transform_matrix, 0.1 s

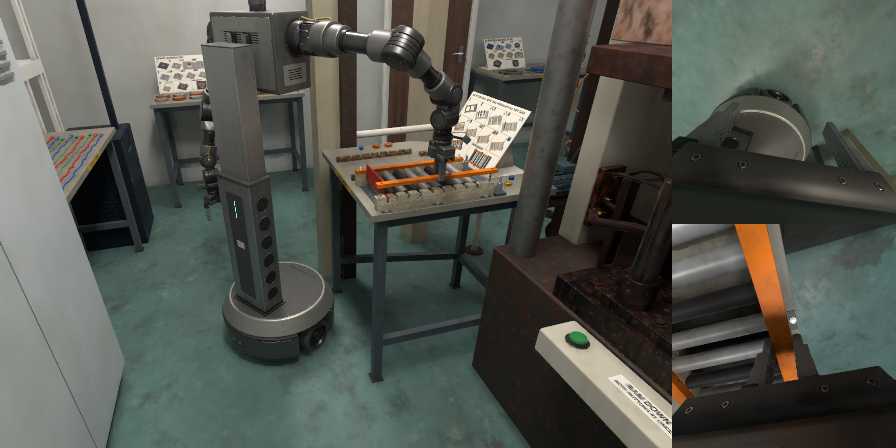R 203 -713 965, 0 0 -100, -58 -82 0, 24. L -20 385 562, 0 0 -100, 98 17 0, 110. Base. Camera -1109 -1339 1549, 67 57 -48, 64 -77 -2
right matrix: 0.816 -0.579 0.003 0.203 -0.579 -0.816 -0.002 -0.713 0.004 0.000 -1.000 0.965; gripper: 0.024
left matrix: -0.175 0.985 -0.002 -0.020 0.985 0.175 -0.003 0.385 -0.002 -0.003 -1.000 0.562; gripper: 0.110
base: 0.000 0.000 0.000

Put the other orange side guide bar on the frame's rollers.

right matrix: 0.821 -0.572 -0.005 0.204 -0.572 -0.821 0.000 -0.710 -0.005 0.003 -1.000 0.966; gripper: 0.014
left matrix: -0.175 0.985 -0.002 -0.020 0.985 0.175 -0.004 0.385 -0.003 -0.003 -1.000 0.562
